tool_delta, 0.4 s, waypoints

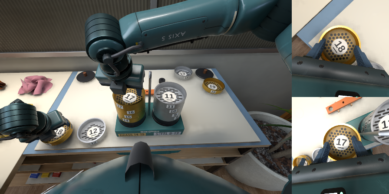R -56 281 289, 5 93 37, 99 0 -14, 60. L -345 433 233, -25 90 36, 79 -2 61, 78. Base. Head -2 47. Camera 480, 0 73 68, 100 0 0

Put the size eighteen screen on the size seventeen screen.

R555506479500501498500 L520540438493500514503 B500500500 E500500
